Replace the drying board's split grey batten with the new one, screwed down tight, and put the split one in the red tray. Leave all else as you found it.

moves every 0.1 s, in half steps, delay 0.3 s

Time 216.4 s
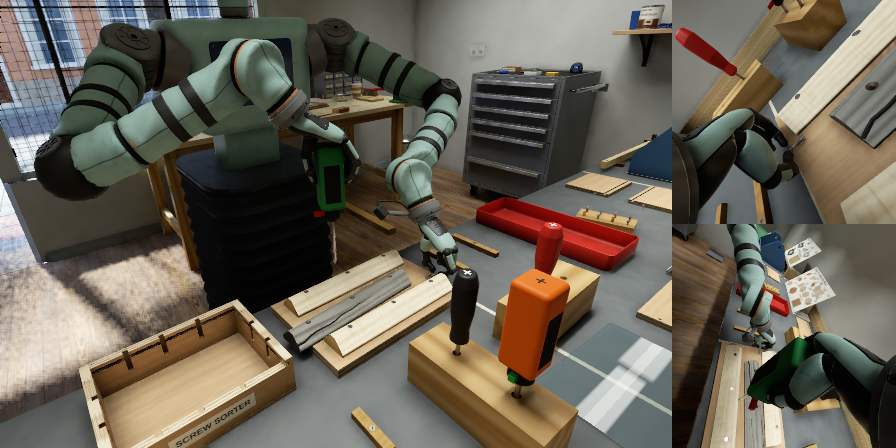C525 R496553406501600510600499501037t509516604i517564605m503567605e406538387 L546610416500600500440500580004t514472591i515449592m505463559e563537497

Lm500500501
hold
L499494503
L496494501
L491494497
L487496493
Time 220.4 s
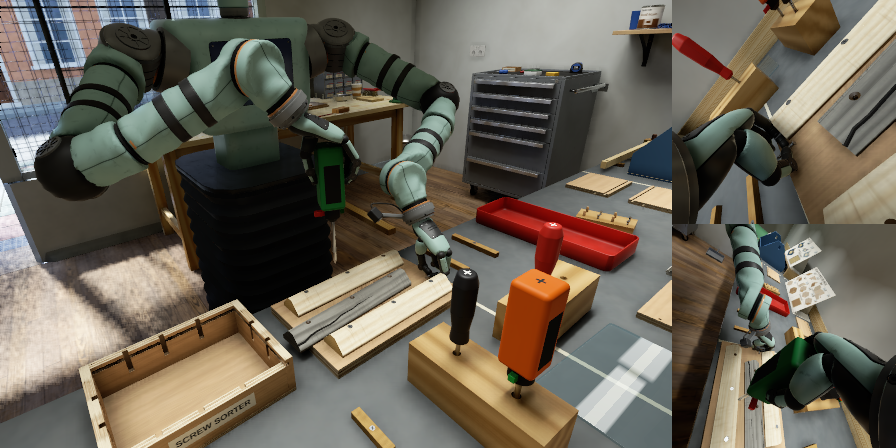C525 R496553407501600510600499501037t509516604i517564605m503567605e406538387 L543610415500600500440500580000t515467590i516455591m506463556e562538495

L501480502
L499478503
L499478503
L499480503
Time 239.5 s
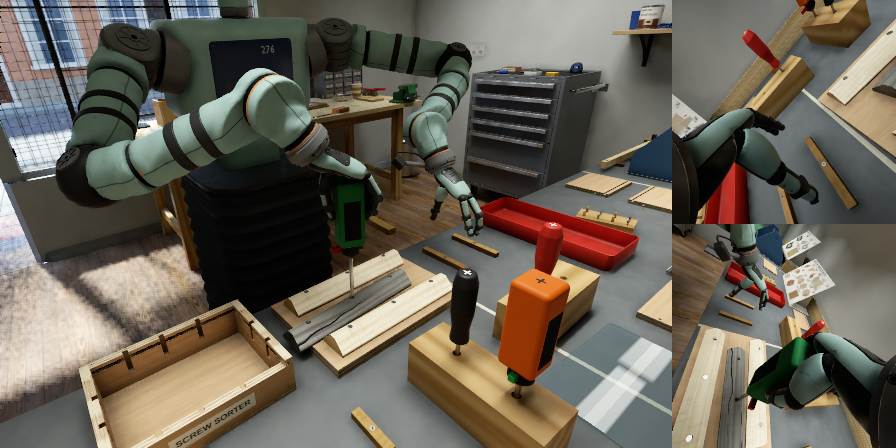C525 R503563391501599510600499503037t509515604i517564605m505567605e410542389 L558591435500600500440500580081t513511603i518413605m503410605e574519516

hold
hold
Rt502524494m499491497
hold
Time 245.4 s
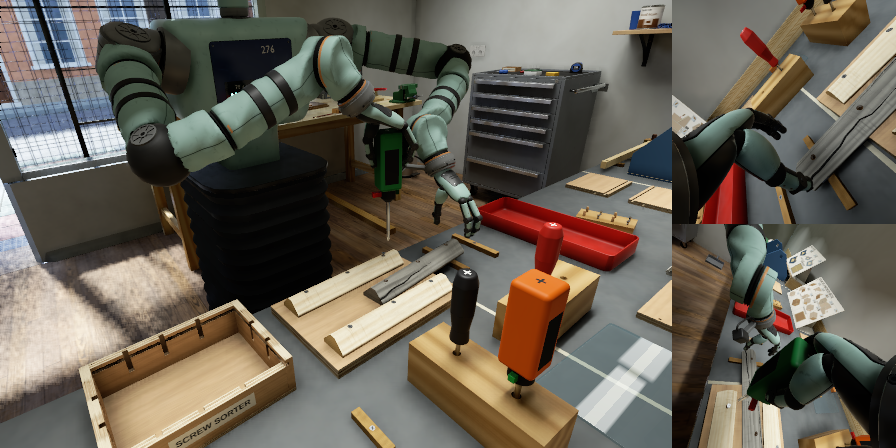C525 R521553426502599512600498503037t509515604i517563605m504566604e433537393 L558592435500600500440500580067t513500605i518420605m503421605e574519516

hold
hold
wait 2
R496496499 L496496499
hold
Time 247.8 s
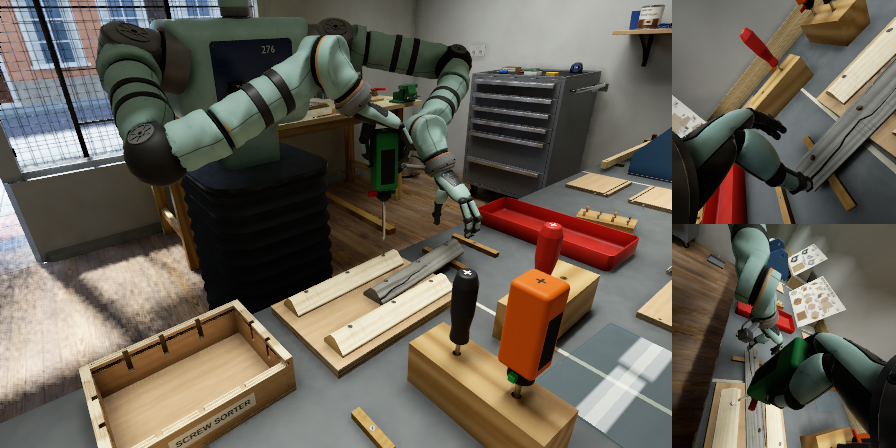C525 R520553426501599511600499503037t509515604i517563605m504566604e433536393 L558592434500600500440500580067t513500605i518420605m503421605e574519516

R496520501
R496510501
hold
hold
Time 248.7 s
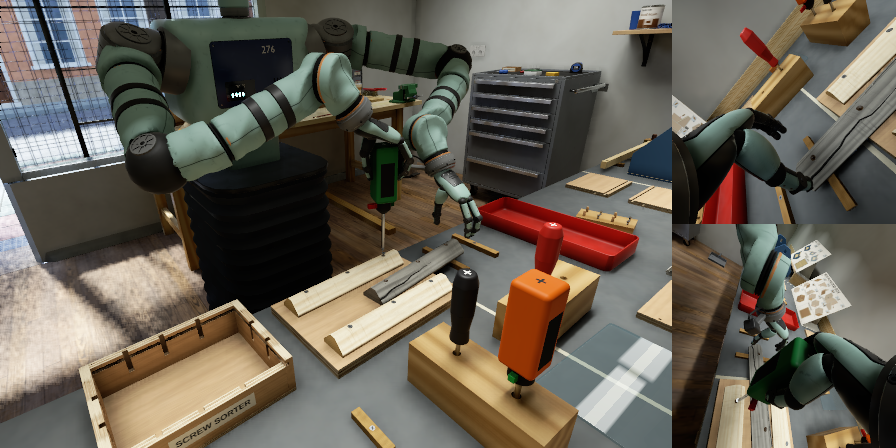C525 R520559426500599512600500503037t509515604i517563605m504566604e432540395 L558592434500600500440500580067t513500605i518420605m503421605e574519516

R496510499
R497514499
R497514499500500500500
Ri501483496m500492499
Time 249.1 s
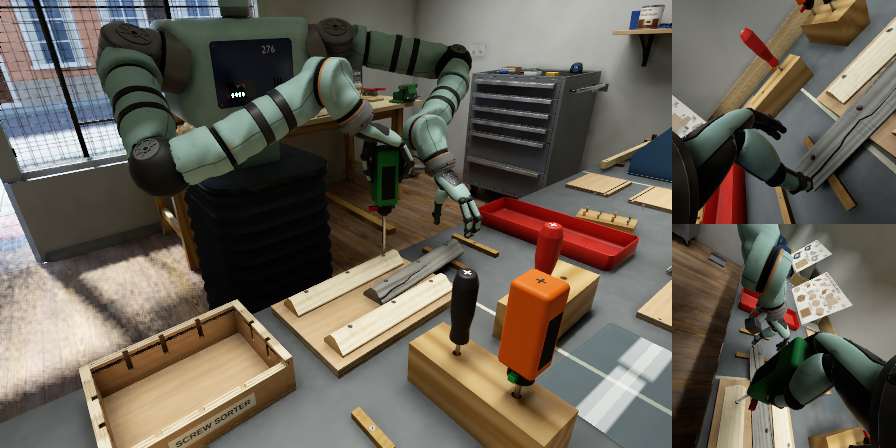C525 R521561426500599512600500503037t509515604i517563605m504566604e432542396 L557592435500600500440500580067t513500605i518420605m503421605e574519516

Rt506525494i500483496
L500496500
hold
hold
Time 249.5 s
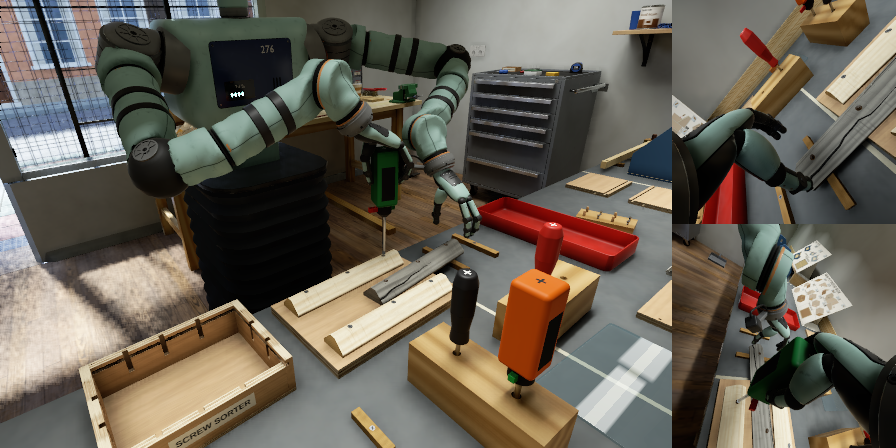C525 R521561426500599512600499503037t509515604i517563605m504566604e432542396 L557592435500600500440500580067t513500605i518420605m503421605e574520515

R498512501
R498516501
R496518501
hold
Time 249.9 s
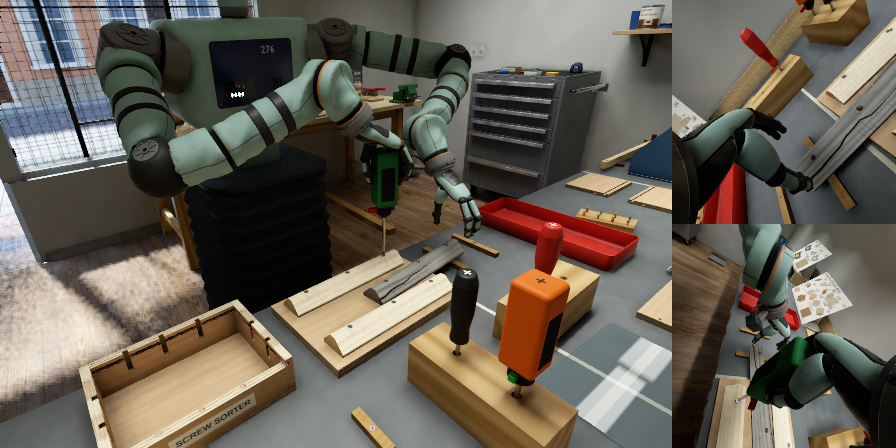C525 R521562426500599511600500503037t510515604i517563605m504566605e432543396 L557592435500600500440500580067t513500605i518420605m503421605e574519516

hold
hold
R498518501
hold
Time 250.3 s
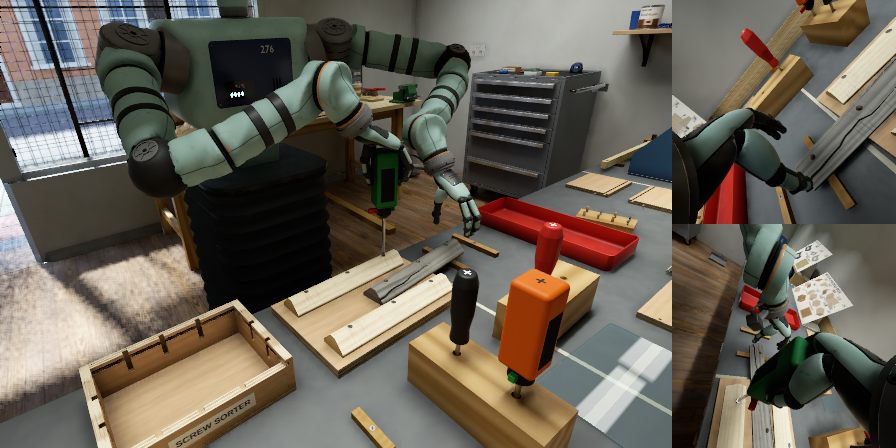C525 R521562426500599511600499503037t510515604i517563605m504566605e432543396 L557592435500600500440500580067t513500605i518420605m503421605e574519515

hold
R497518499
hold
hold
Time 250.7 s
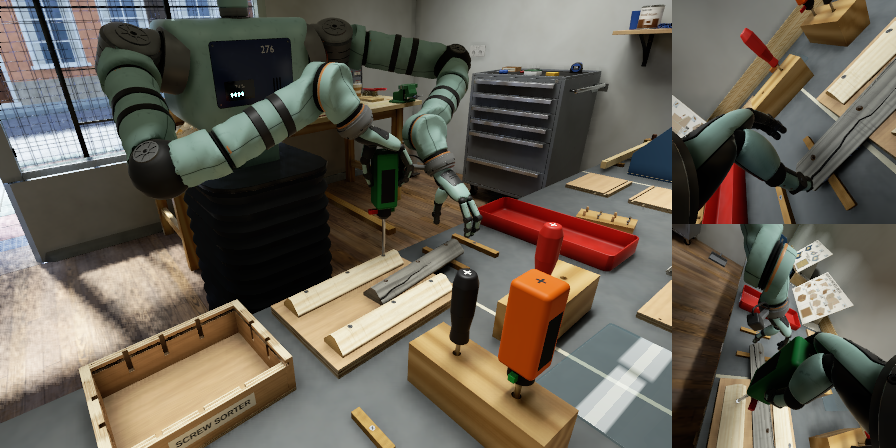C525 R521562426500599511600499503037t510515604i517563605m504566605e432543396 L557592435500600500440500580067t513500605i518420605m503421605e574519515

R498516501
R498518501
hold
hold
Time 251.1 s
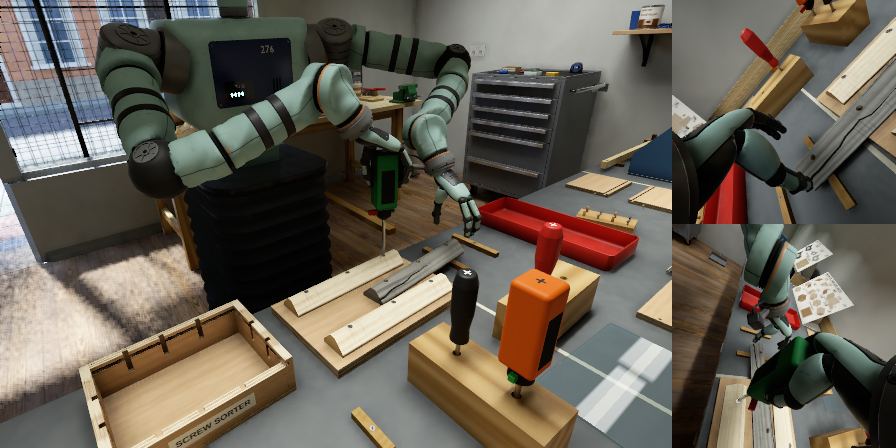C525 R521563426500599511600499504037t509515604i517563605m504567605e432543397 L557592435500600500440500580067t513500605i518420605m503421605e574519515

hold
R497502499
R497488499
R499474498
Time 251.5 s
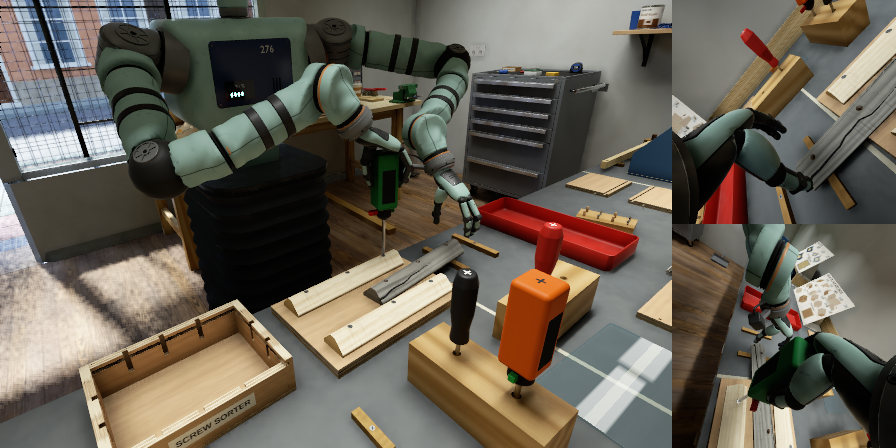C525 R521563427500599511600499505037t508515604i518563605m504567605e432543397 L557592435500600500440500580067t513500605i518420605m503421605e574519515

R497462499
R491450492t502525493
R490442480500502500500
R489438464502512499500
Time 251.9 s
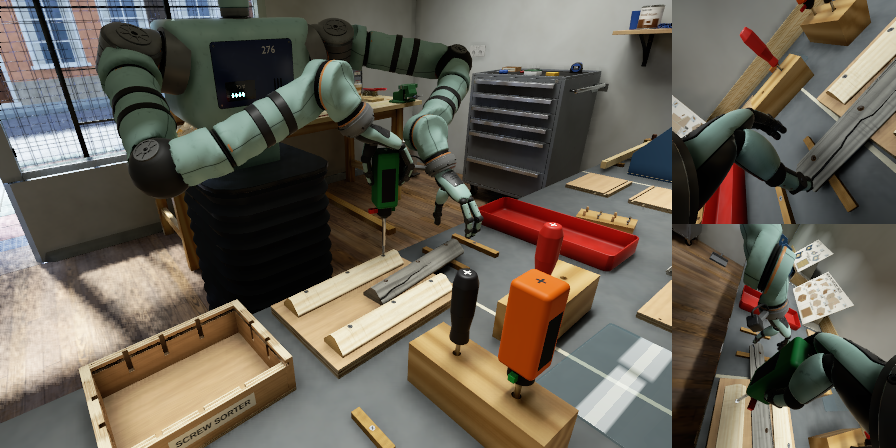C525 R521560426500599512600500503037t511515604i517563605m504566605e433540395 L558592434500600500440500580067t513500605i518420605m503421605e574519516

R487440450500522500500 L495498497
R484460448500530500500 L487502491500498500500
R486480454500534500500t501525493e484490488 L474506485500496500500
R485492459500536500500 L464512478500494500500
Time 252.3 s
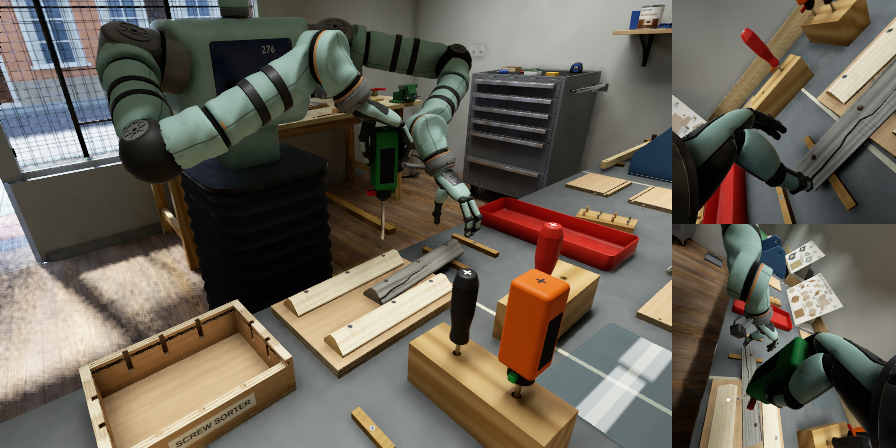C525 R520550421500599512600500499037t511515604i517563605m504566605e432534391 L558592435500600500440500580067t513500605i518420605m503421605e574519516

R485494459500536500500 L458514471500494500500
R488494460500536500500 L456512472500494500500
R488496460498538501500 L461512474500494500500
R488496460498536501500 L471508482
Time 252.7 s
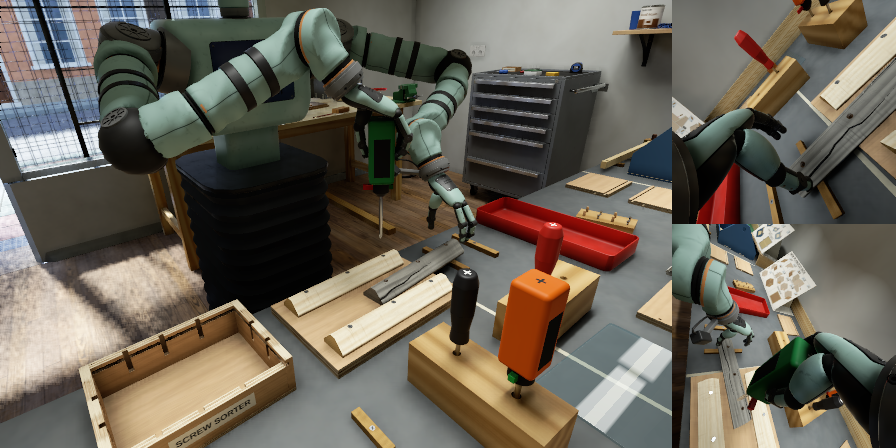C525 R517545409504599512596500471037t509515604i517563605m504567605e428529387 L552595430500600500438500578067t513500605i518420605m503421605e572525508

R488496460500536500500 L480504489497498499500
R488496460497536499500 L488500495
R488496462498536501500t501525494 L496498499500498500500
R488496462500536500500
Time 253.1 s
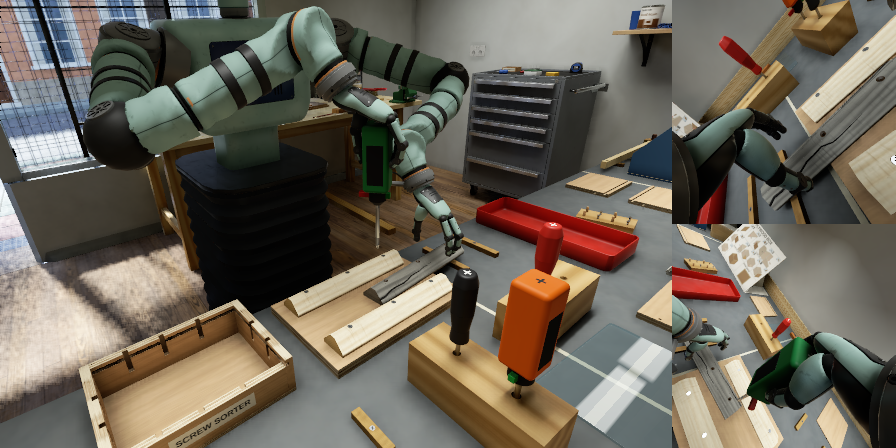C525 R515545400506599510584500445037t509515604i517563605m504567605e425527386 L545597425500600500435500576067t513500605i518420605m503421605e568530502

R488494462500536500500
R488494462498536501500e504494501
R488496462498536501500
R488496468498532501500
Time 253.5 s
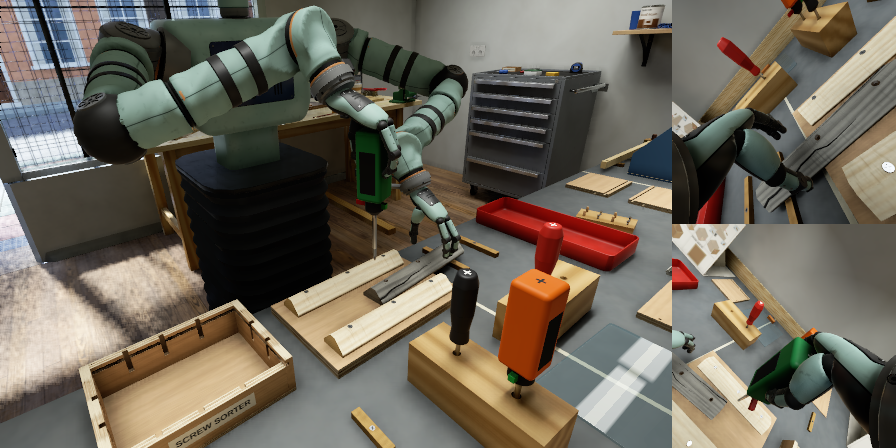C525 R512545391509599508565500424037t509515604i517563605m504567605e424524385 L544598425500600500434500575067t513500605i518420605m503421605e568530502

R490496474500526500500
R492494481500518500500
R495494489498512501500t501525493m501492498
R497494497
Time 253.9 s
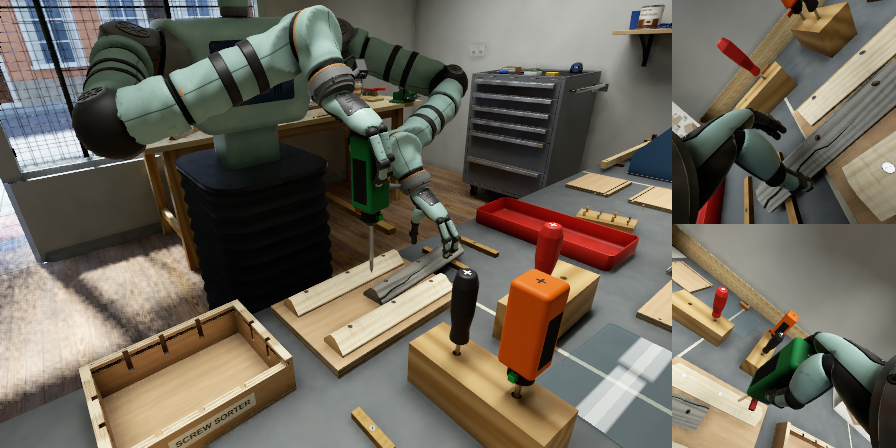C525 R511545383510599505546500411037t508515604i517563605m503567605e425523385 L544598425500600500434500575067t513500605i518420605m503421605e568530502

L499496503
hold
hold
hold
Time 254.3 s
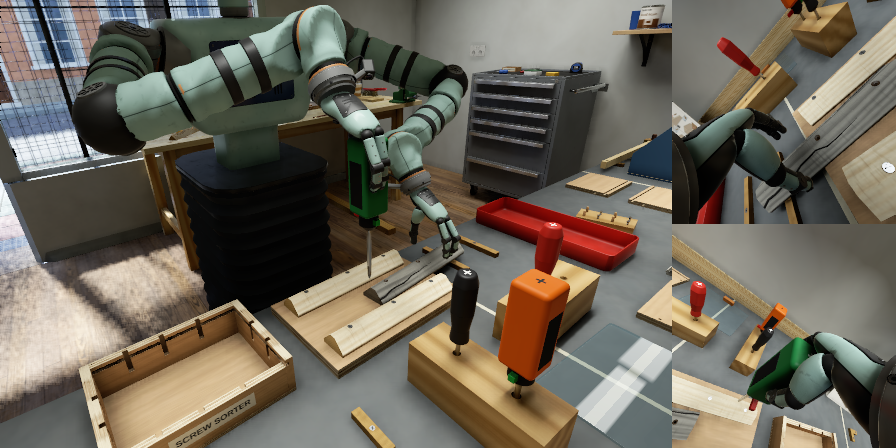C525 R510545380511599504537500407037t508515604i517563605m504567605e426522385 L544598425500600500434500575067t513500605i518420605m503421605e568530502

hold
hold
R499496503 L501498502
hold
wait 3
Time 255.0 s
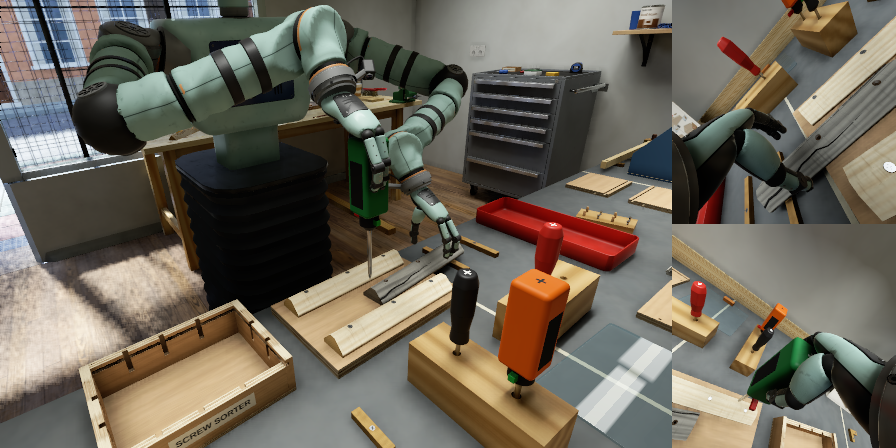C525 R510545380511599504537500407037t508516604i517563605m504567605e426522385 L544598425500600500434500575067t513500605i518420605m503421605e568530502

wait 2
L496512501
L494526502500502500500
L497532503
L497532503e492516494
L497524503e494510494
L496514501
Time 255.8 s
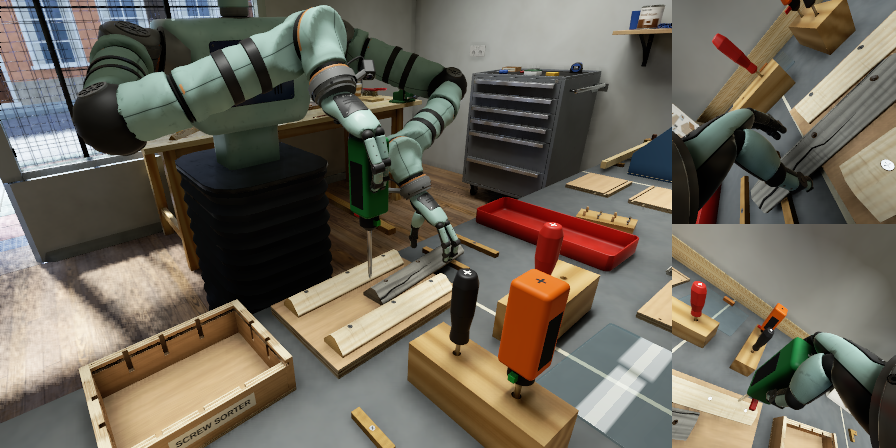C525 R510545380511599504537500407037t508516604i517563605m504567605e426522385 L544602425500600500435500576067t513500605i518420605m503421605e567533502

L499506503
L499500503
hold
hold
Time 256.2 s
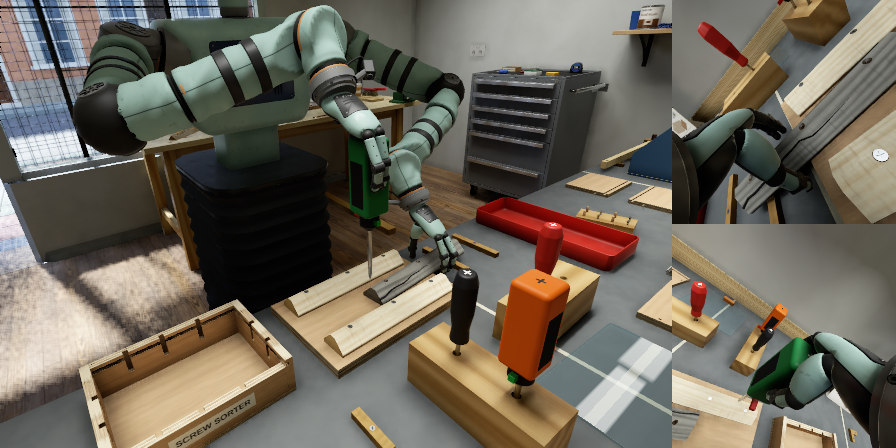C525 R510545380511599504537500407037t508516604i517563605m504567605e426522385 L544607425500600500435500576067t513500605i518420605m503421605e566535501

Lt500495500i500506500m500505500
hold
Lt500495500i500506500m500505500
Lt500495500i500506500m500505500
Lt500495500i500506500m500505500
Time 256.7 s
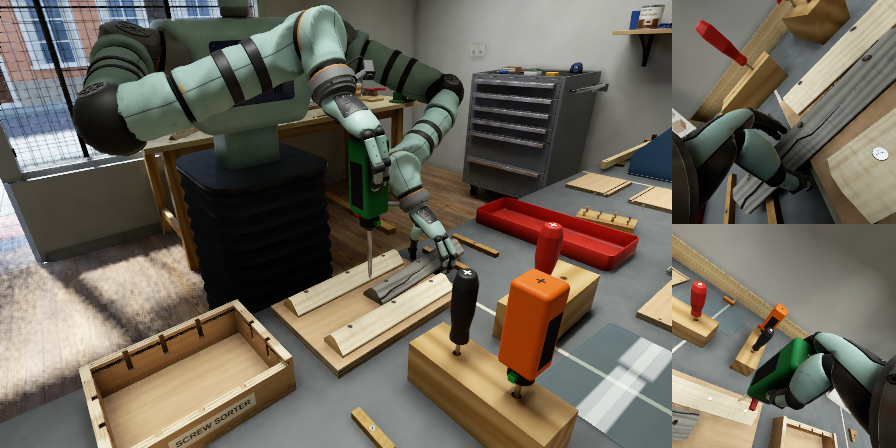C525 R510545380511599504537500407037t508516604i517563605m504567605e426522385 L544608425500600500435500576060t513497605i518425605m504424605e566535501

Li500506500m500505500
Lt500496500i500505500m500505500
Lt500496500i500505500m500505500
Lt500496500i500501500m500505500
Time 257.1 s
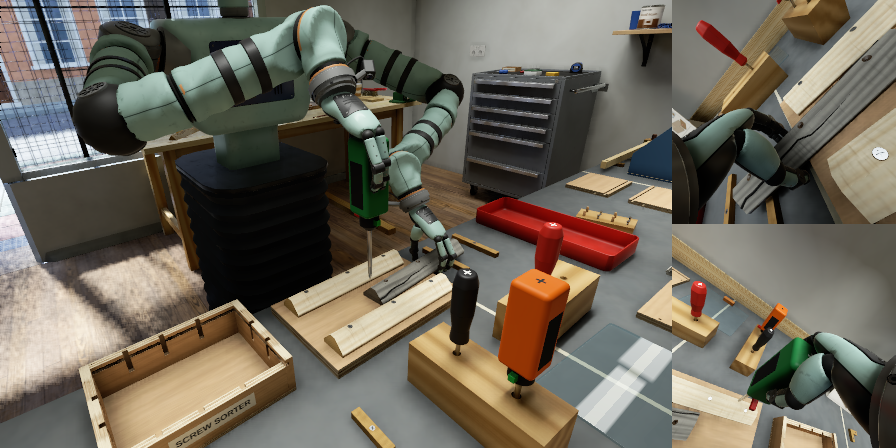C525 R510545380511599504537500407037t508516604i517563605m504567605e426522385 L544608425500600500435500576049t513492605i518431605m504430605e566535501

Lt500501500m500505500
Lt500494500i500504500m500501500
Lt501482498i499511499m500504499
Lt502471494i499517497m500507498
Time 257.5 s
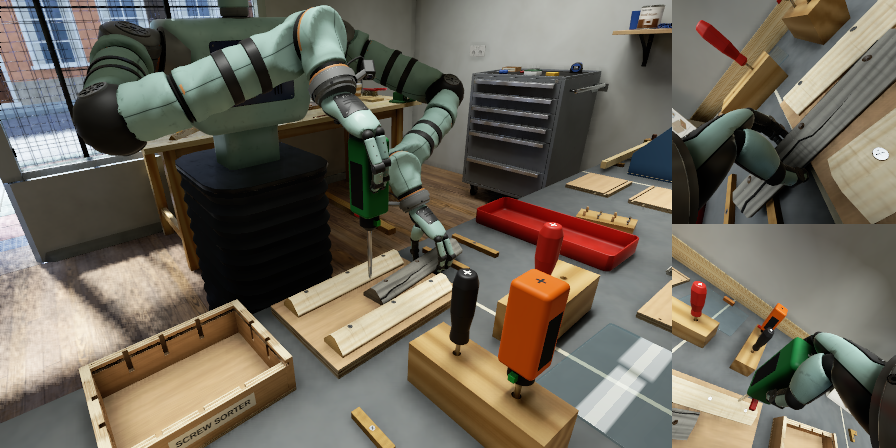C525 R510545380511599504537500407037t508516604i517563605m504567605e426522385 L544608425500600500435500576046t513491605i518433605m504434606e566535501

Lt502470493i499518496m500509497
Lt502470492i500520495m500511497
Lm500512497
hold
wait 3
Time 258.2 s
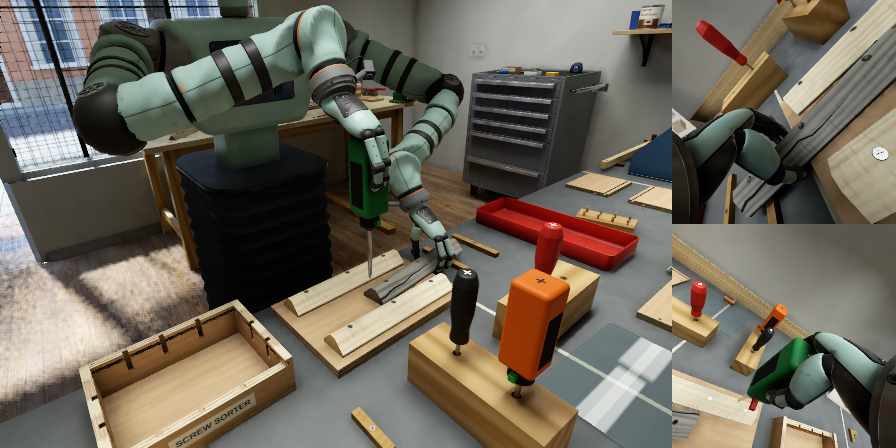C525 R510545380511599504537500407037t508516604i517563605m504567605e426522385 L544608425500600500435500576042t513489604i518435605m503434605e566535501

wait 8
R499494503501496497500 L498476501
R499494504501492497500 L498454501
R497494505499492498500 L501438502499506498500
R497494505499494498500 L502430499499512498500
L504444501500520500500
L508464500500530500500e517460514
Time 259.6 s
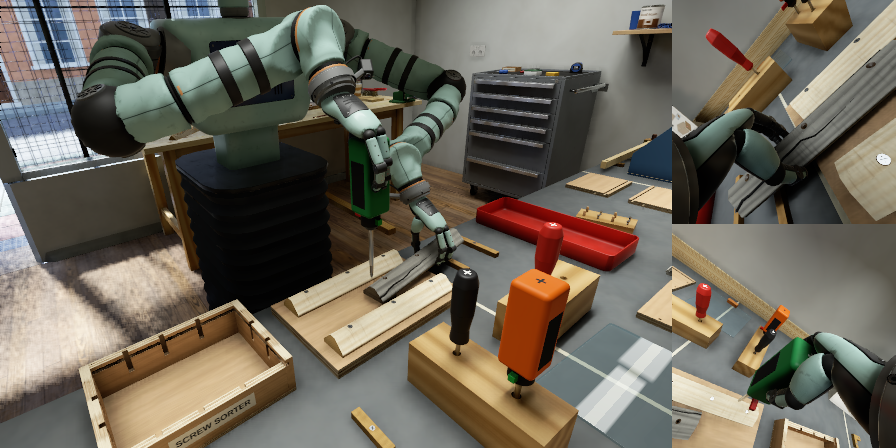C525 R510545380512599505541500409037t508516604i517563605m504567605e425522385 L544601425500600500435500576042t513489604i518435605m503434605e567533502

L510478499500534500500e513466515
L510484499500532500500e511472515
L510484497500532500500
L508488500501534502500
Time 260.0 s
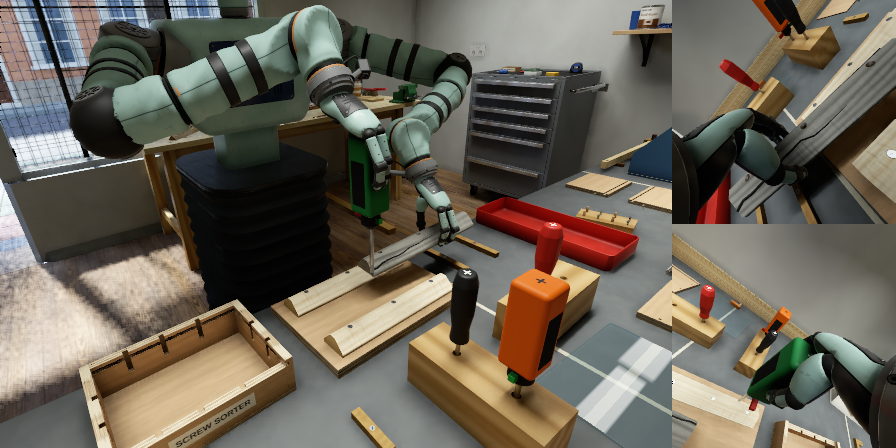C525 R510545381512599505542499409037t508516604i517563605m504567605e424523384 L546591425501600500453500588042t513489604i518435605m503434605e572522506

R496494501 L510488499501536502500
L510490499500534500500
L508492500500534500500
L508492500500536500500
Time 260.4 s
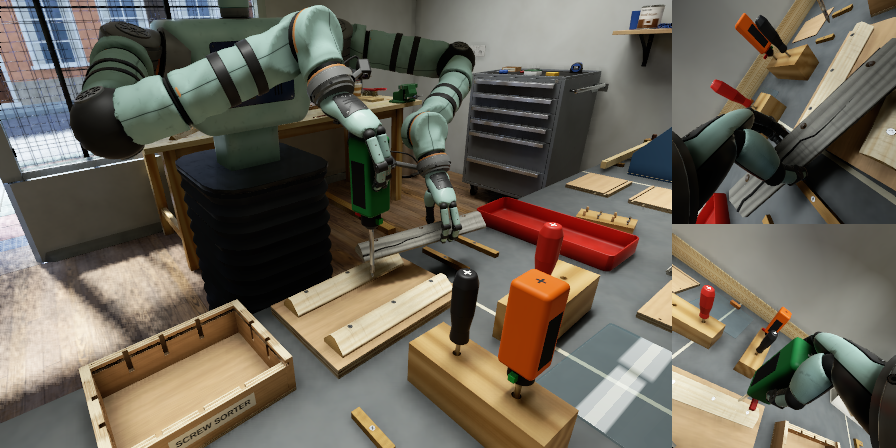C525 R510545381512599505542499409037t508516604i517563605m504567605e424523384 L548589424500600500478500597042t513489604i518435605m503434605e573517508

L510492499500536500500
L510492499500536500500
L508492500500536500500
L510494499500536500500e496464472
